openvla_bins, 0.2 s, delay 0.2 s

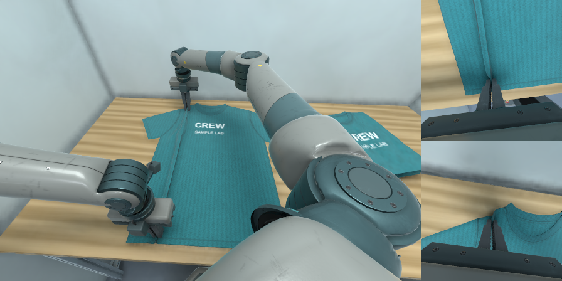R -124 -173 906, 0 67 74, 100 4 -3, 5. L -150 257 480, 0 70 71, 100 3 -3, 4. Base. Head -42 45. Camera 537, 0 -70 -71

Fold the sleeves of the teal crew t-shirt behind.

130 122 121 130 129 126 14 130 123 122 128 131 128 13 128 128 128 128 128
